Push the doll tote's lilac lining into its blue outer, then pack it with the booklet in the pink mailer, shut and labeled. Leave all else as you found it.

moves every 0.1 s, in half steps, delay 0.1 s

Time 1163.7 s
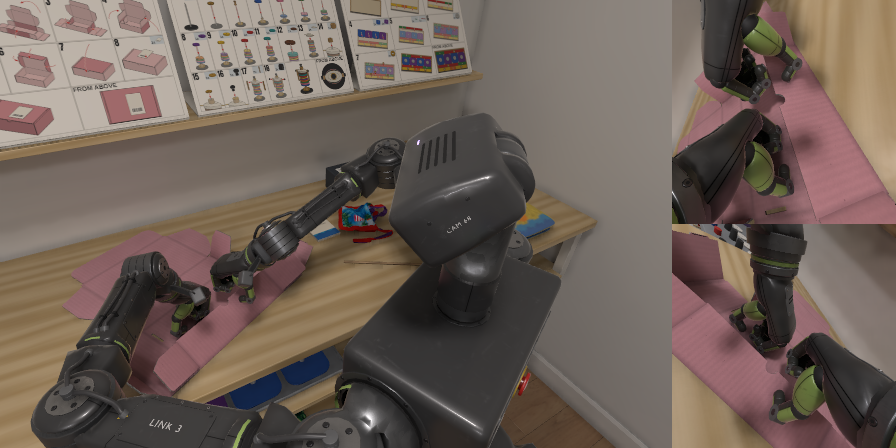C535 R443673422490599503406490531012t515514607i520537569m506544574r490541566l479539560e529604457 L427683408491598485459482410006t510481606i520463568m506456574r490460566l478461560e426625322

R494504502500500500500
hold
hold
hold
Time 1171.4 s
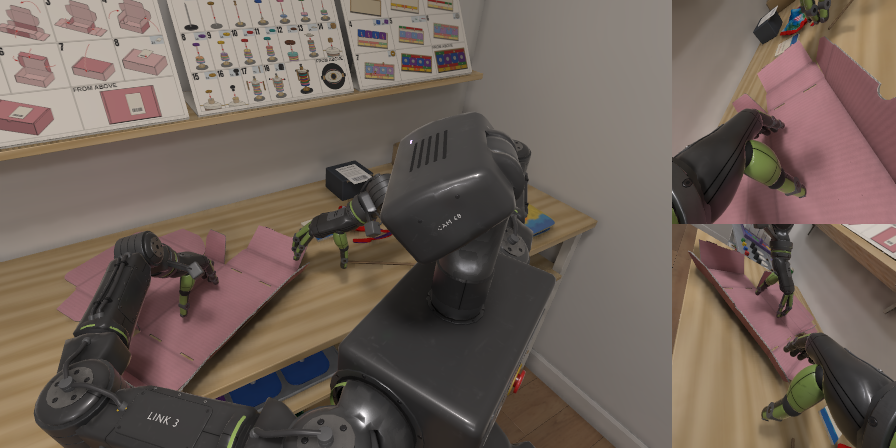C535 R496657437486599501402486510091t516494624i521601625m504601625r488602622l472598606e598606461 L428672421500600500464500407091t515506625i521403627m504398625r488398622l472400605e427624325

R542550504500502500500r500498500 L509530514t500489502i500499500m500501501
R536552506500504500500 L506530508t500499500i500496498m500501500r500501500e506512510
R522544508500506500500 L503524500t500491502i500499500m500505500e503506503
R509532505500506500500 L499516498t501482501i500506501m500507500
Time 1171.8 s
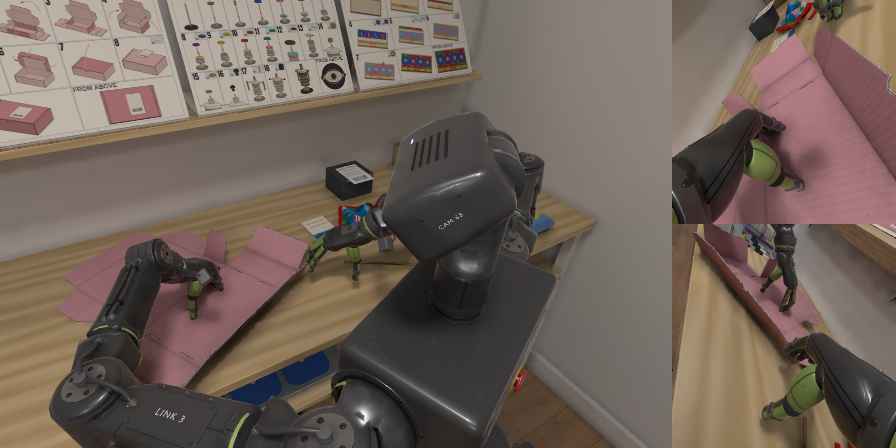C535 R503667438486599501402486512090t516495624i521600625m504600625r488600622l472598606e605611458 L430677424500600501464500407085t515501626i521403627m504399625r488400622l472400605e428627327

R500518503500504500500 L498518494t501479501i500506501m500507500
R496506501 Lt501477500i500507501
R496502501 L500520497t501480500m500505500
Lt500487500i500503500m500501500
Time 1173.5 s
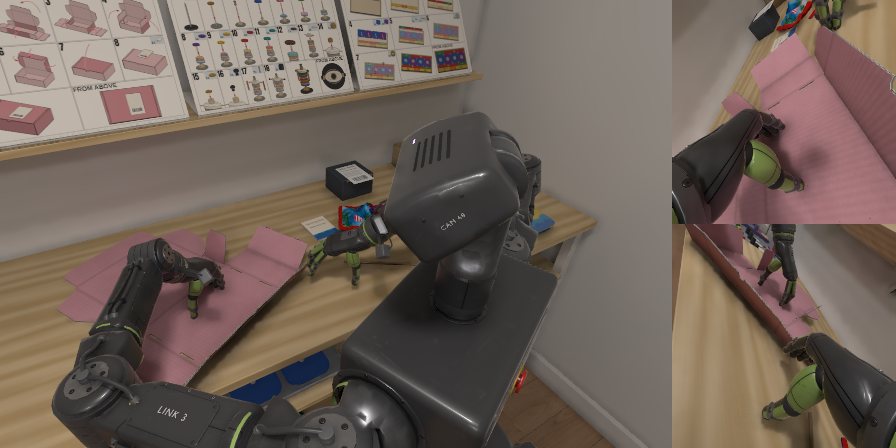C535 R502671440485599502402485516090t516495624i521600625m504600625r488600622l472598605e604611459 L430677424499600500464500407083t515500625i521402626m504403625r488400622l472400605e428626328

R460502515501506504500 L496526493
R453508519498508501500 L496526493500500497500
R449512517497508497500 Lt501504500
R446504514500506497500
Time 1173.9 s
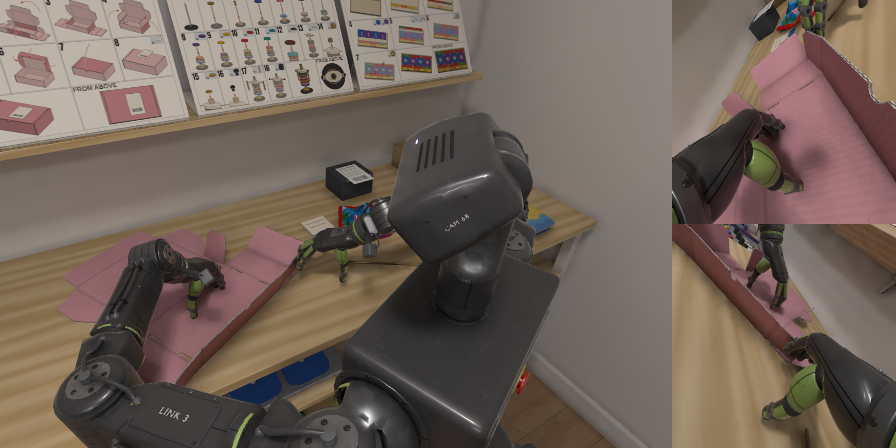C535 R494671444482598504404481520090t516495624i521600625m504599625r488600622l472598605e597610462 L430677424499600501465500406084t514501625i521402626m504403625r488400622l472400605e428627328

R447494505502508499500
R451490494500510500500 Li500499500
R455490483500510500500m501502500
R460492471500512500500
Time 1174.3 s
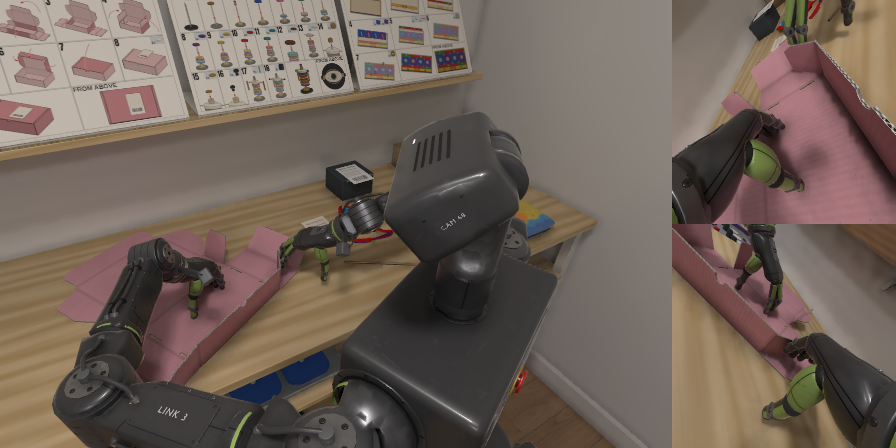C535 R482670444483598505406482528089t516495624i520598626m504599625r488600622l472598605e580607467 L430677424499600500464500407084t515501625i521401626m505403625r488400622l472400605e428626328

R465492461500512500500
R471492456500508500500e440492503
R478494461500506500500i501502499m499499500
R486496470i502502499
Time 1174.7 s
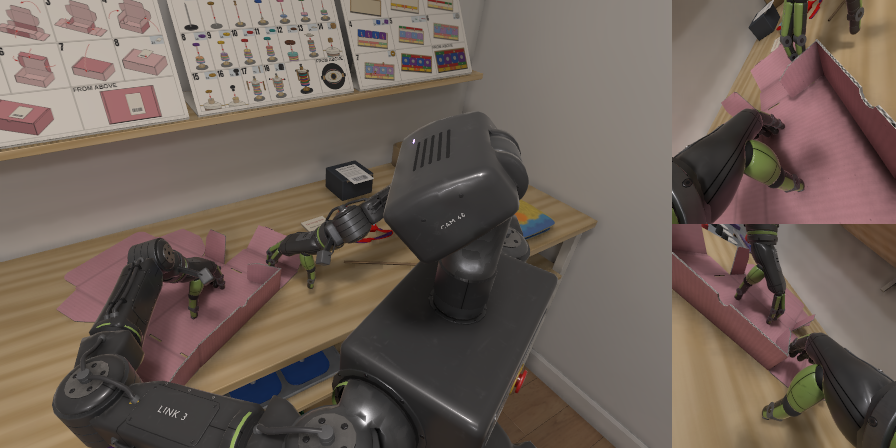C535 R476669436483598506408482535090t516495624i520599626m504600625r488600622l472598605e567606467 L430677424499600500464500407084t515501626i521401626m505403625r488400622l472400605e428626328

R490498479500502500500i502502499
hold
hold
hold
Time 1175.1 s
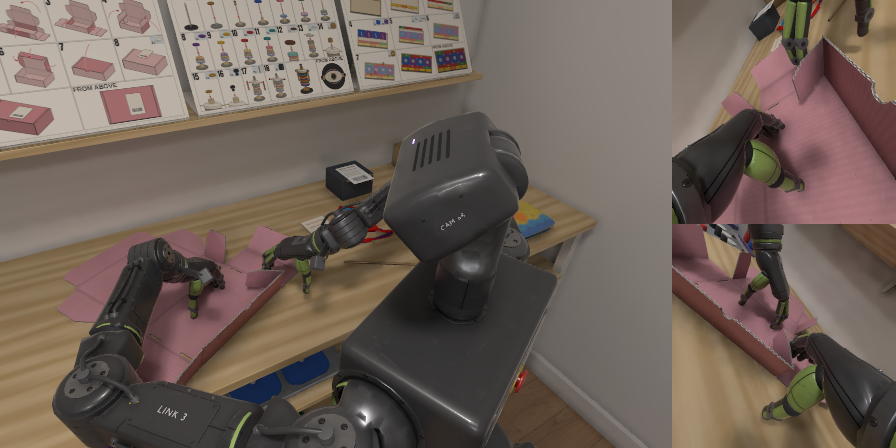C535 R475669433483598506408482536090t516495624i522601625m504599625r488600622l472598605e564606467 L430677424499600500464500407084t515501626i521401626m505403625r488400622l472400605e428626328

Ri500500501
Rt499505501i500494501m500497500r500497500l500496502
Rt499507501i499493501m500495500r500495500l500495502
R497500497t500506500m500495500
R496500495i500496500m500495500r500495500l500497501
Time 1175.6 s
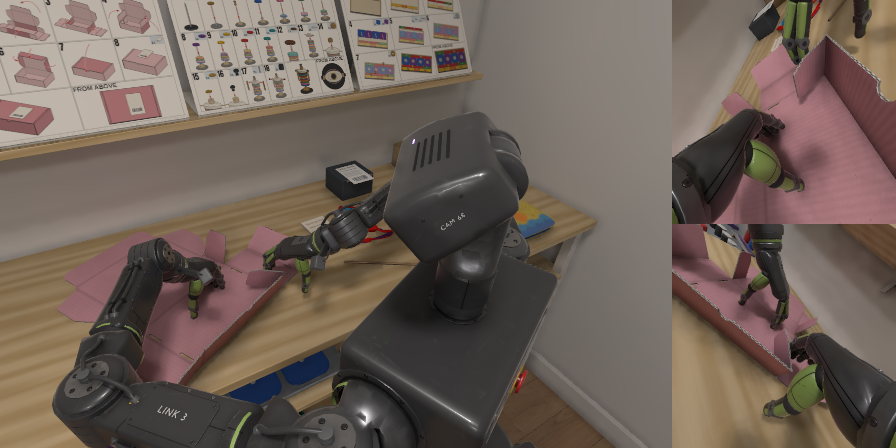C535 R475669433483598506408482536079t515501625i521596626m504595625r488596622l472594607e564606467 L430677424499600500464500407084t515501626i521401626m505403625r488400622l472400605e428626328

R495500494t500503500i500496500m500495500r500495500l500490502
R493500495500500497500t500505500i501496500m500495500r500495500
R492500494i500499500m500495500r500495500l500493501
R494500492t500504500i500501500m500495500r500495500l500495500
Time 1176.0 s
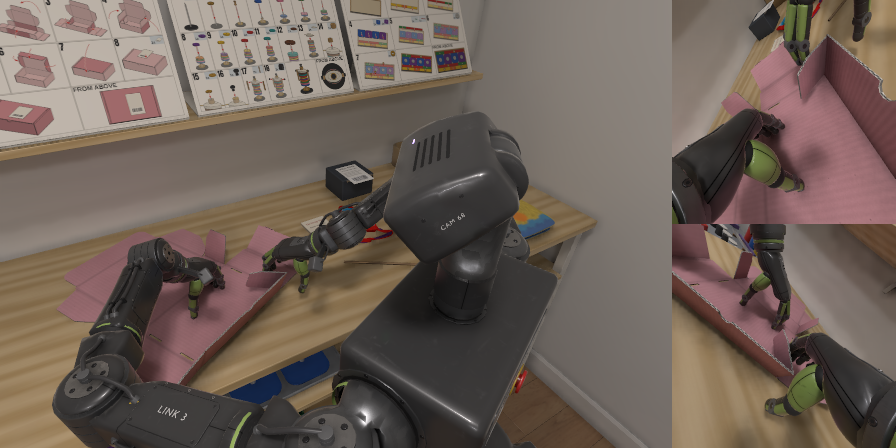C535 R474669432484598506408483536071t515505625i521592625m504589625r488590622l472584609e563606467 L430677424499600500464500407084t515501626i521401626m505403625r488400622l472400605e428626328

R494500492t500504500m500495500r500495500
R494498492t500504500i501501500m500495500r500495500l500496500
R492498494t500504500m500495500r500495500l500496500
R492500494t500504500m500495500r500495500l500496500
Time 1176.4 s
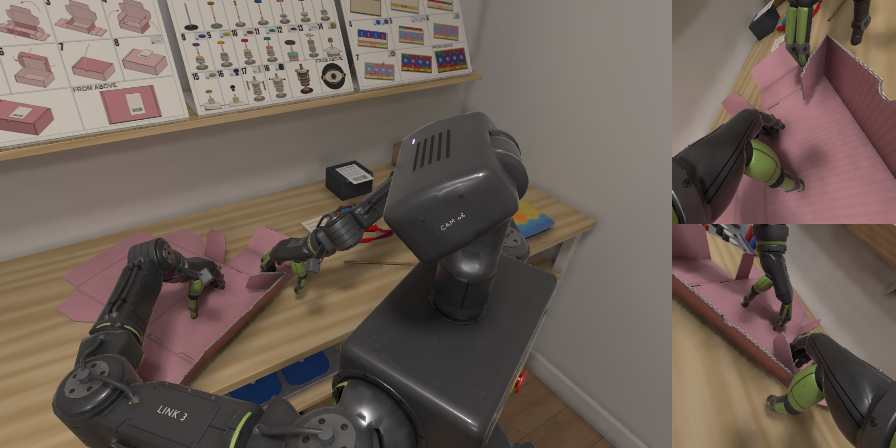C535 R473669431484599506408483536064t515509624i520593625m504583625r488584622l472579609e561606467 L430677424499600500464500407084t515501626i521401626m505403625r488400622l472400605e428626328

R494500492t500504500m500495500r500495500l500496500
R494500492t500504500m500495500r500495500l500496500
R495500494t500504500m500495500r500495500l500495500
R493498495t500504500m500495500r500495500l500495500
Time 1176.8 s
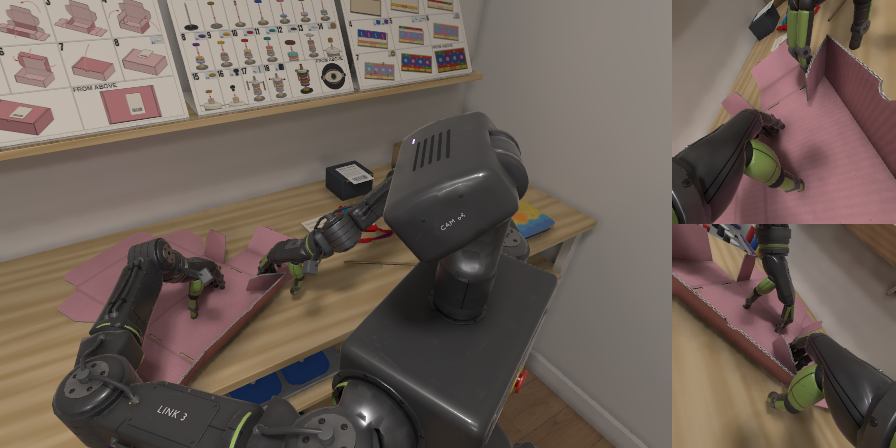C535 R472669430484599506408483536056t515514624i521593625m504576625r488577622l472574609e559606467 L430677424499600500464500407084t515501626i521401626m505403625r488400622l472400605e428626328

R492498494t500504500m500495500r500495500l500495500
R492500494499500498500t500504500m500499500r500495500l500495500
R494500492t500504500m500501500r500495500l501495500
R494500492t500504500r500495500l501494500
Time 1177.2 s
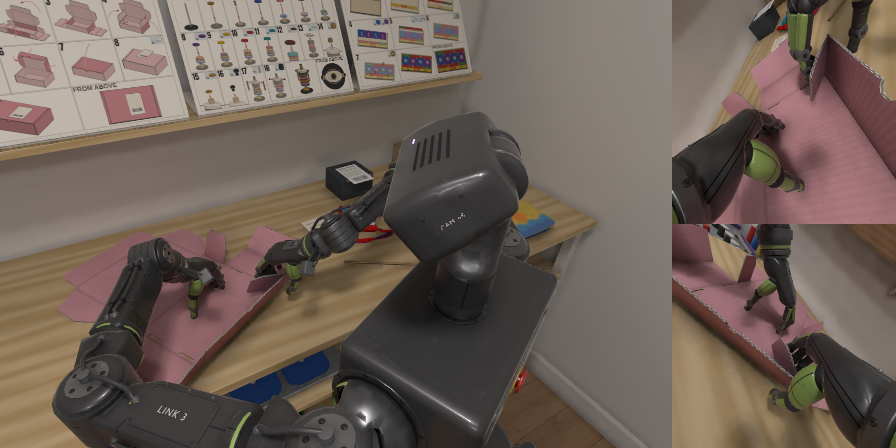C535 R470669429485599506408484536049t515519625i521593625m504573626r488570622l472566609e556606467 L430677424499600500464500407084t515501626i521401626m505403625r488400622l472400605e428626328

R494500492t500504500r500495500l500494500
R493500495t500504500r500495500l500495500
R493500495t500504500r500495500l500494500
R495500494t500504500r500495500l500494500
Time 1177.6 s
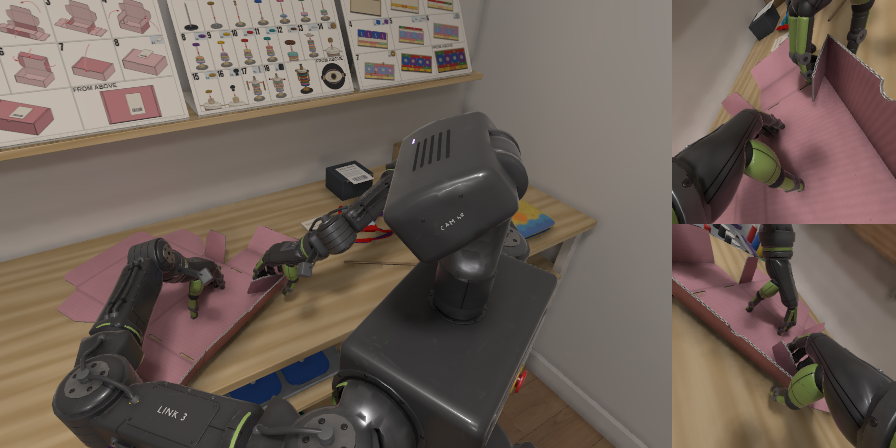C535 R469669428485599506408484536045t515523625i521593625m504574626r488565622l472560609e555606466 L430677424499600500464500407084t515501626i521401626m505403625r488400622l472400605e428626328

R495500494t500505500r500495500l500494500
R495500494500500497500t500505500r500495500
R495498494t500505500r500495500
R495498497t500504500r500500499e493490498
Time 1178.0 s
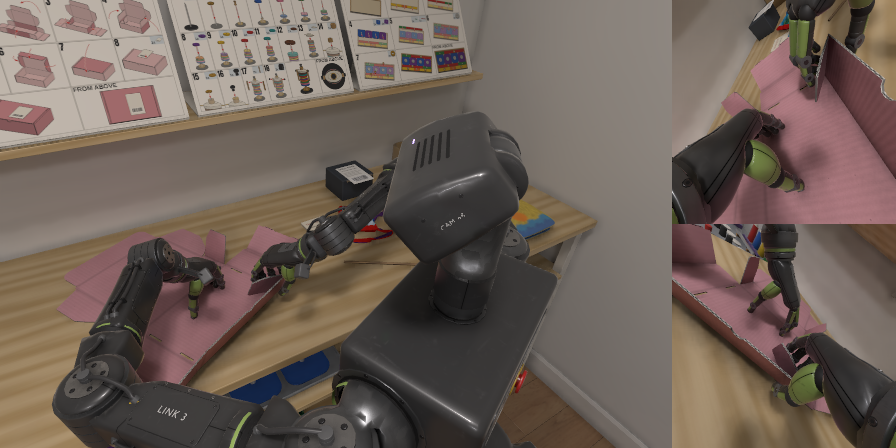C535 R469669427486599506408485536040t515529625i521593625m504574626r488559622l472553610e553606466 L430677424499600500464500407084t515501626i521401626m505403625r488400622l472400605e428626328

R495500497t499504500r500501500
R496500495t499504500
R496500495499500498500t500504500
R495498497t500505500
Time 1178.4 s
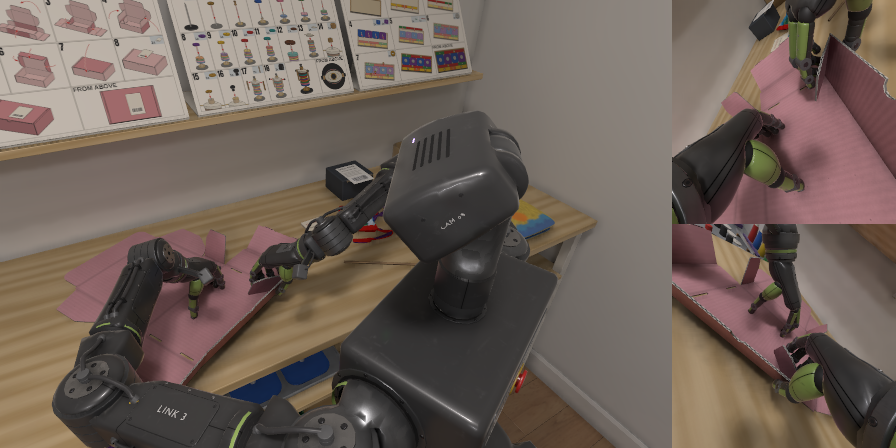C535 R468669427486599506408485536035t515534625i521593625m504574626r488559622l472553609e552605466 L430677424499600500464500407084t515501626i521401626m505403625r488400622l472400605e428626328

R495498497t500505500
Rt501509497i500495501m500497499r500519500l499516501
R496500495t503520491i499488501m501493498r500518499l500527500
Rt504528485i499483500m501490497r500514499
